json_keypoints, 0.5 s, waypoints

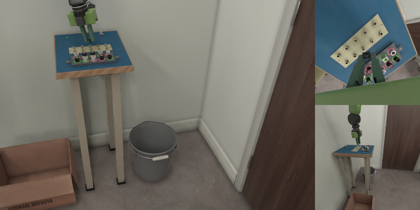R 914 -15 850, 12 -15 -98, 35 -92 18, 19. Camera -46 -848 1401, 73 37 -58, 47 -88 4
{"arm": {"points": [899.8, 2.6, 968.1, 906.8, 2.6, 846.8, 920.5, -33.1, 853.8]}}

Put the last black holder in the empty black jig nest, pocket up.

{"arm": {"points": [856.4, -105.1, 961.7, 889.2, -79.4, 847.9, 907.0, -107.9, 851.6]}}
